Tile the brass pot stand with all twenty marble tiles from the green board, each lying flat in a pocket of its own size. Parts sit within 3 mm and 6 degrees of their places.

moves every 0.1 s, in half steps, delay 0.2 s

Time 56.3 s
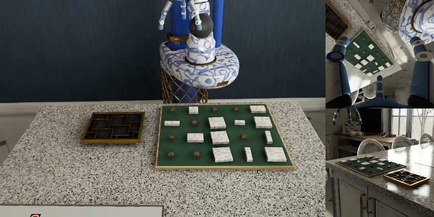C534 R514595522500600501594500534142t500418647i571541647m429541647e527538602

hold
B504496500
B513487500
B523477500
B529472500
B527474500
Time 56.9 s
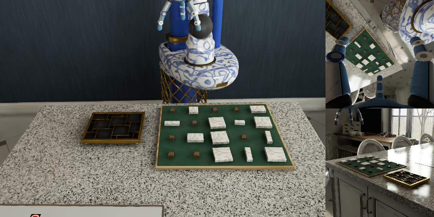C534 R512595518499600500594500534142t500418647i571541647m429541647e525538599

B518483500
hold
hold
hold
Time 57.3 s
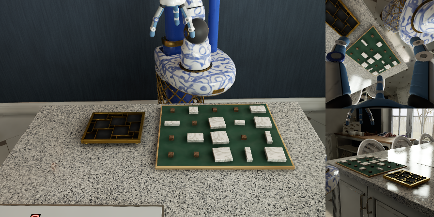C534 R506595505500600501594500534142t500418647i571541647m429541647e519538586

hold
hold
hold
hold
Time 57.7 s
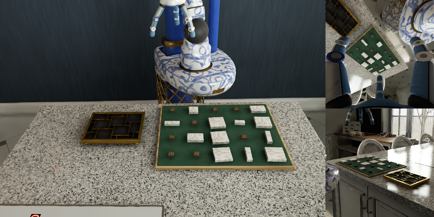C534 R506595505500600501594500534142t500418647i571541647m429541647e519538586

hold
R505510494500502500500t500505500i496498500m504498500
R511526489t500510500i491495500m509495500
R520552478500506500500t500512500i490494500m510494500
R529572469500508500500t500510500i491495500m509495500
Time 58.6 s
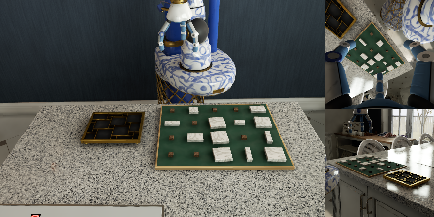C534 R513609499500600502596500528118t500433647i558534647m442534647e522536579

R547584452498510500500t500507500i491494500m509494500
R547582452498510498500t500508500i491494500m509494500
R547584452498510498500t500508500i496498500m504498500
R547584452496510500500t500508500i496498500m504498500
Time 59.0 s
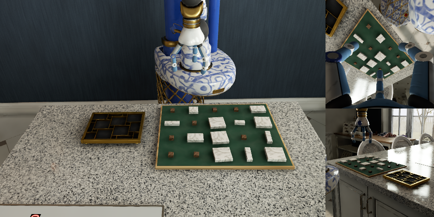C534 R522627490499600501598500521096t500440647i547527647m453527647e529535565

R547584454496510500500t500508500
R547582454498510500500t500499499i495497499m505497499
R547578452498510500500t500509498i483490496m517490496
R545570452498510498500t500503500i499500500m501500500
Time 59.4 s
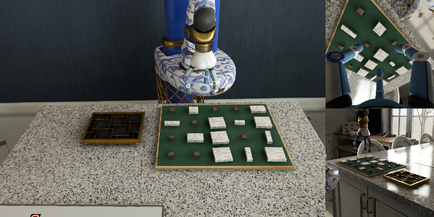C534 R532644481500600501599500514081t500450647i542524647m458524647e539538548

R540558460496510498500t500510499i493496499m507496499
R531548469496508500500t500499501i508505502m492505502
R522538478498506500500
R513530487
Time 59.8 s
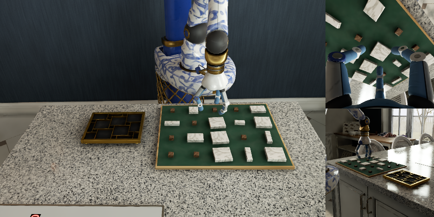C534 R541659471500600501600500507066t500455646i534520646m466520646e547545533

R507518495498502498500
hold
hold
hold
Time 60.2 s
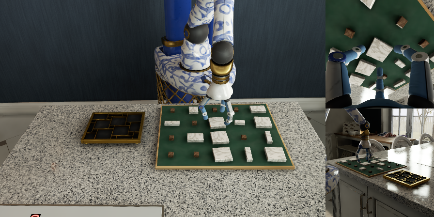C534 R544666468500600501600500504075t500454647i539523647m461523647e550548528

R498506500
R496514502
R498518502
R500518502
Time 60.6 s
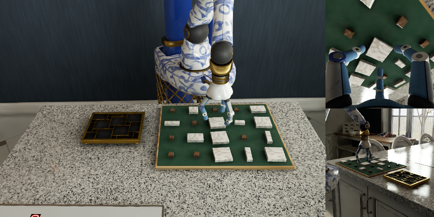C534 R544666468500600500600500503075t500454647i539523647m461523647e550548528

R500516500
R500516500
R500512500
R500510500
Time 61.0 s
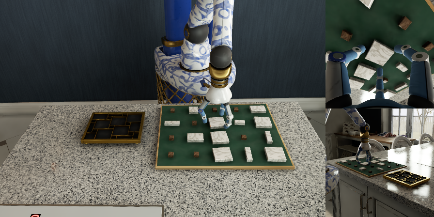C534 R544670469500600500600500503075t500454647i539523647m461523647e550549526

hold
hold
R500500500i501500500
R500498500
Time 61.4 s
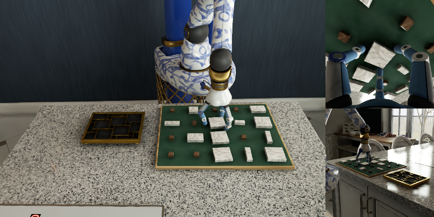C534 R544672469500600500600500503076t500454647i540523647m461523647e550550524

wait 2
Rt500503500i497499500m503498500
Rt500505500i496498500m504497500
Rt500505500i496497500m505497500
Rt500505500i496497500m505497500
Rt500506500i495497500m505497500
Rt500506500m501500500
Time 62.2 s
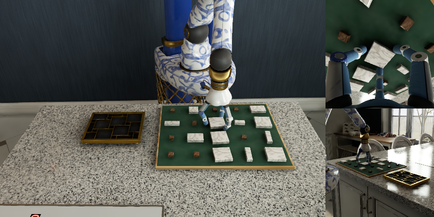C534 R544672469500600500600500503068t500458647i537522647m464521647e550550525

Rt500506500i499500500
Rt500503499i496498499m505497499
Rt500506498i490495497m512493497
Rt500509497i484492496m517490495
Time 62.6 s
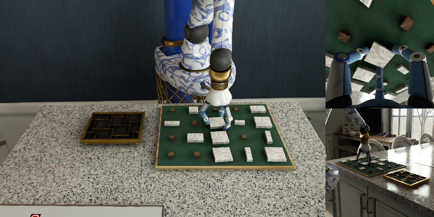C534 R544672469500600500600500503063t500463647i535520647m465520647e550550525

Rt500510497i484492496m517491495
Rt500510497
hold
Rm517493495
Ri484493496
R500498500
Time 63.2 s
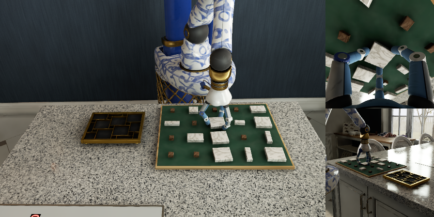C534 R544672469500600500600500503059t500465646i534519647m466518647e550550525

R500490500
R498482500
R488474503
R473468505e494488520
R449468509500502500500e484486519
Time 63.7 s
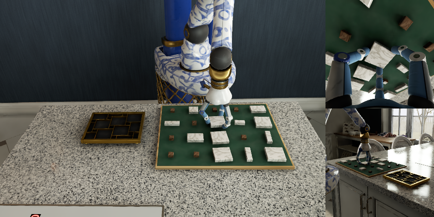C534 R543670468500600500600500503059t500465646i534519647m466519647e550549526

R427472511
R404482515500504502500
R394492518i483494496m517494495
R388498519502504500500
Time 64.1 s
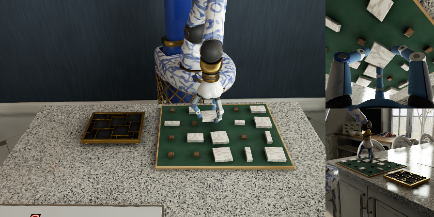C534 R534664470500600500600500503058t500465646i534519647m466519647e546546529

R386500519
R386500517500502502500
R388500519500502502500
R388500519500504502500
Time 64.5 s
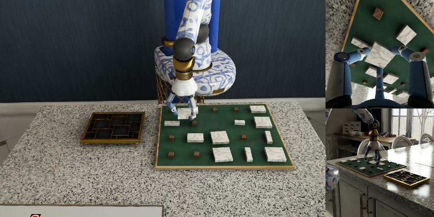C534 R511663474501600500600499500059t500466646i534519647m467519647e537546528

R388498519
R388498519500504502500e458516482
R390498517e456518480
R406500515e460518482
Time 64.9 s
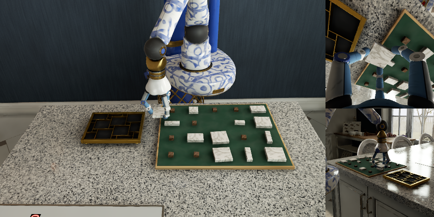C534 R487663477500600500600500498058t500466646i534519647m467519647e527548526

R426500513500502502500t500508498i482495495m518494495
R451506509500504502500
R469512505
R486514503
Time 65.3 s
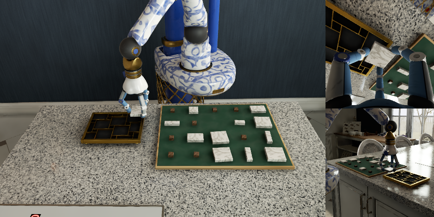C534 R468663481500600501600500497059t500466646i534519647m467519647e518551522

R496510500
hold
hold
hold
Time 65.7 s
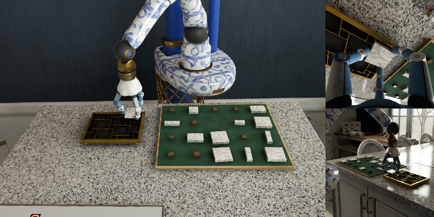C534 R463666481500600500600500495058t500466646i534520647m467519647e515553520

R504502500
R504508500498498500500
R504512500
R502512500
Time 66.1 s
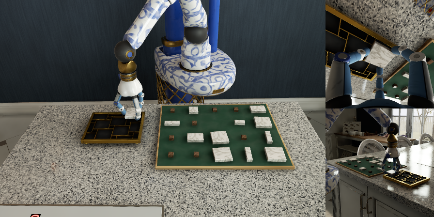C534 R464667481500600500600500495058t500466646i534520647m467519647e515553520

R502510500t500507498i483495495m518495495
R500508500
R500504500
hold
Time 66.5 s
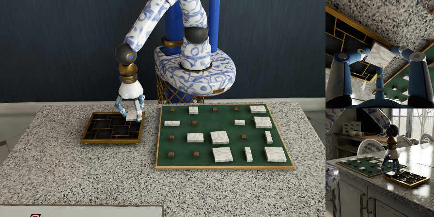C534 R464669481500600500600500496059t500466646i534520647m467519647e515554519

hold
R500500500t500503499i491497498m509497498
Rt500500501i500500501m501500500
Rt500499500i501500500m499500500
Rt500498500i501501500m499501500
Ri502501500m499501500
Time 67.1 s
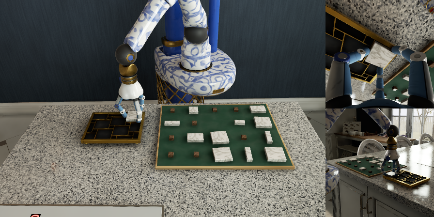C534 R464669481500600500600500496061t500465646i535520647m466520647e514554519

Rt500497500i503502500m499502500
Rt500493500i506504500m496503500
Rt500493500i506504500
Ri506504500m498501499
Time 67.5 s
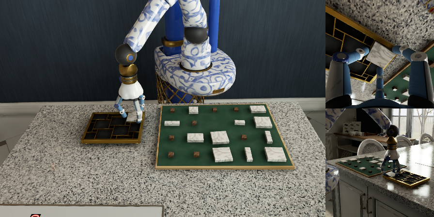C534 R464669481500600500600500496065t500462646i537521646m464521647e514554519

hold
hold
Ri498499500m500499500
Ri496498500
hold
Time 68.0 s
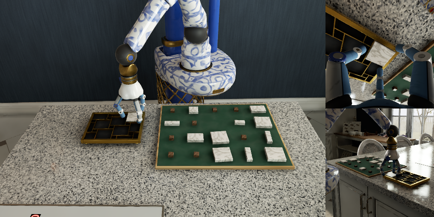C534 R464670481500600500600500496075t500456646i542524646m461522646e514554519

Ri497498500
R500496500
R500486500i497498500
R504478496
R515470493i499500500
R534474485t500499500i501500500
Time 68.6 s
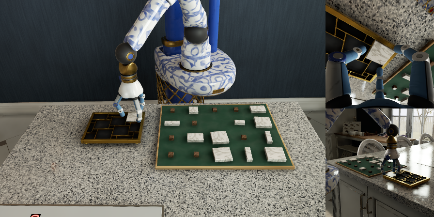C534 R464668481500600499600500496072t500456646i539522646m461522646e515554520

R554484477502498500500
R573494469
R586498462500498498500
R594500459500496498500
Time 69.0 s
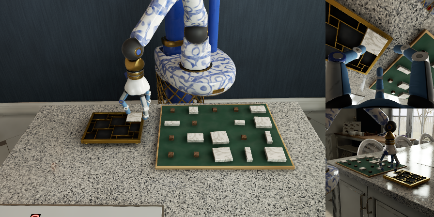C534 R473663478499600500600501497073t500456646i539522646m461522646e519551522

R597500457e549500495
R597500457
R597500457500498500500
R595500457500496498500
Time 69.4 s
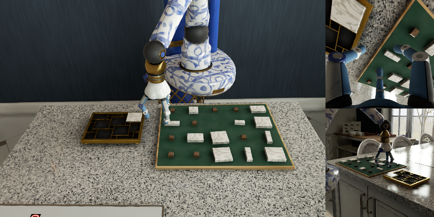C534 R492663469500600500600500499073t500455646i539522646m461522646e528550521

R597500457
R596500459500498498500
R596498459498496500500
R597498457
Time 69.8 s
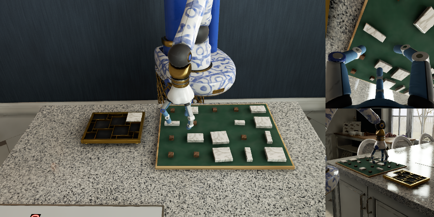C534 R512663460500600500600500500073t500455646i539522646m461522646e537551520

R596500459e546518486
R586502462500498498500
R571502469500496498500
R552508477
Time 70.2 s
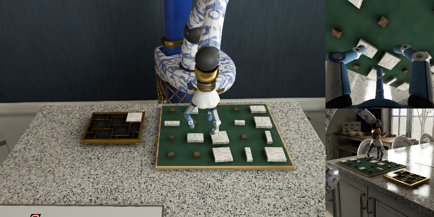C534 R532663452499600500600501502073t500455646i539522646m461522646e546554518

R534516485
R519516492
R506508497
hold
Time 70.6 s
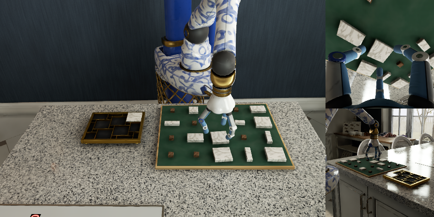C534 R542666447500600500600500504073t500455646i539522646m461522646e551558515

hold
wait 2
R500508500
R500516500
R500522500
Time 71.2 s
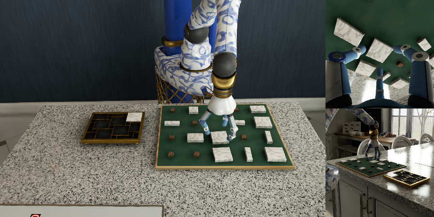C534 R543666447500600500600500504073t500455646i539522646m461522646e552558514

R500522502
R500518500
R500512500
R500506500
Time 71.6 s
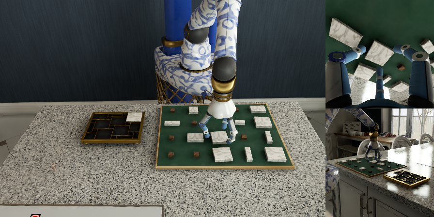C534 R543670447500600500600500504073t500455646i539522646m461522646e552560513

hold
hold
Rt500505500i496498500m504498500
hold
Ri496498500m504498500
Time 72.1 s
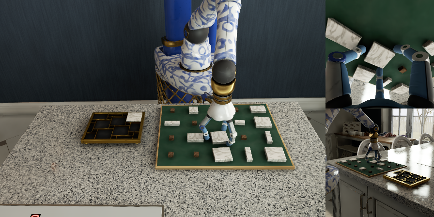C534 R543672447500600500600500504073t500455646i539522646m461522646e552561512

Rt500504500i496498500m504498500
Rt500504500i496498500m500501500
Rt500504500i500501500m499501500
Rt500504500i500501500
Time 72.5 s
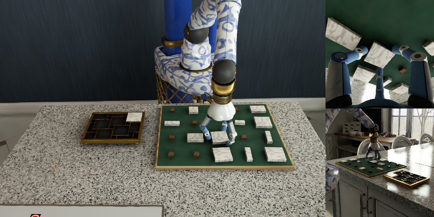C534 R543672447500600500600500504065t500461646i536520646m465520646e552561512

Rt500503500i495497499m506496499
R500500500t500506498i488493497m512493497
Rt500509497i484491496m516491496
hold
hold
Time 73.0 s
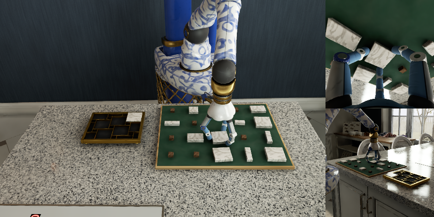C534 R543672447500600500600500504060t500465646i534519646m465519646e552561512

R500490500m514494497
R498480500
R490472503
R477468508
R454468516500502502500
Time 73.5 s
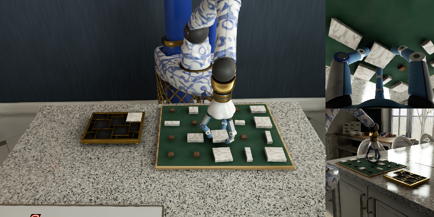C534 R542670447500600500600500504059t500465646i534518646m466519646e552560513

R432470521
R413482530500502500500e469482513
R403494531500502500500
R400500532500504500500
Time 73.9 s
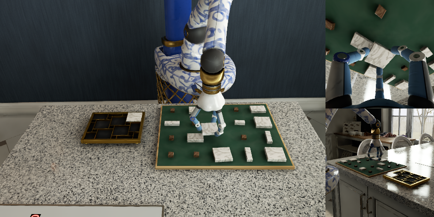C534 R531663451500600499600500503059t500465646i534518646m466519646e547556516

R398500534
R398498534
R398498532502502502500
R398498532
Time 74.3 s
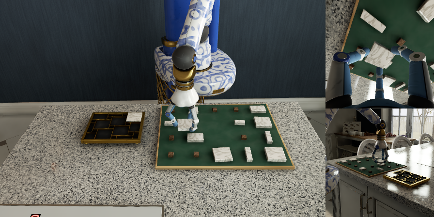C534 R510663458500600499600500501059t500465646i534518646m466519646e539553518

R398500534500502500500
R398498534500502500500
R398498534500504502500
R398498532e458510494
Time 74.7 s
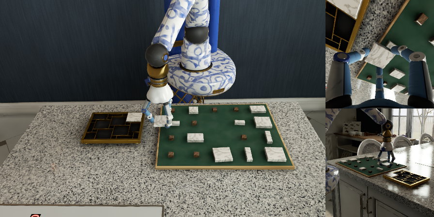C534 R489663464501600500600499500059t500465646i534518646m466519646e529553518

R398500532e457514492
R398500532500502500500
R402500533
R415500530500502502500
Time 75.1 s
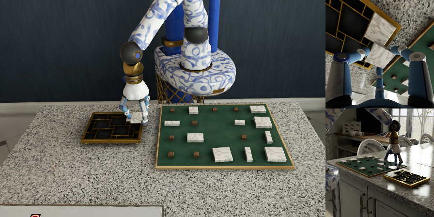C534 R468663471500600500600500498059t500465646i534518646m466519646e519555517

R433502524500504502500
R454510514
R473518507
R488518503
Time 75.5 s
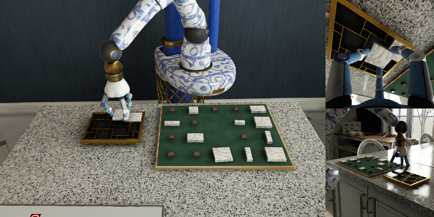C534 R452664477500600500600500496059t500465646i534518646m466519646e509558517

R496512502
hold
hold
hold
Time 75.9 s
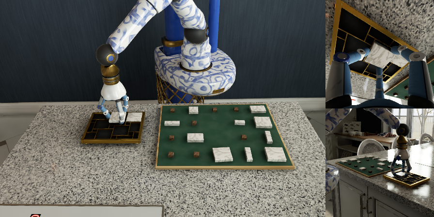C534 R449667477500600500600500496059t500465646i534518646m466519646e506560515

R502504500
R502510500
R502512500
R500510500
hold
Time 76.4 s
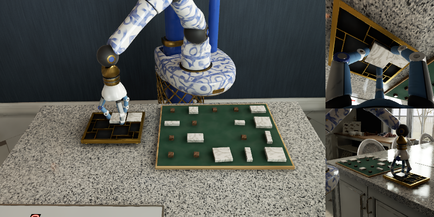C534 R449668477500600500600500496059t500465646i534518646m466519646e506561515

hold
hold
R500500500t500504499i493497498m507497498
Rt500499500i499500500m501500500
Ri501500500m499500500
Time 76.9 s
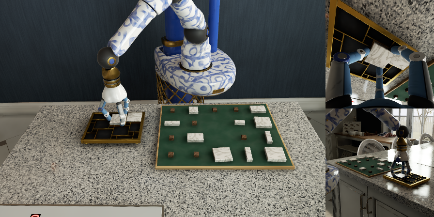C534 R449670477500600500600500496059t500465646i534518646m466519646e505561515

Rt500498500i501501500m499501500
Rt500498500i502501500m498501500
Rt500493500i504503500m496503500
Rm497502500
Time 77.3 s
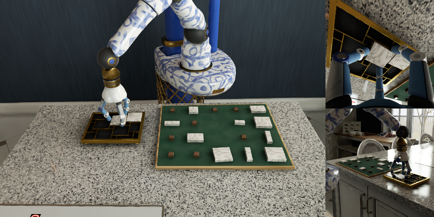C534 R449670477500600500600500496061t500464646i535519646m464519646e505561515

Rt500494500i502502500
Rt500497501m500501500
hold
hold
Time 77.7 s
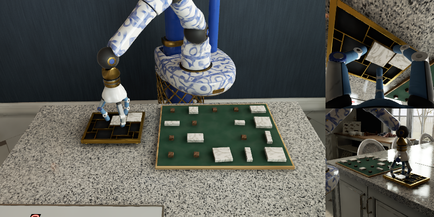C534 R449670477500600500600500496071t500457646i538521646m461521646e505561515

hold
R500490500
R502482500
R511472495
R523470488500498500500t500499500i501501500m499500500
R545476474
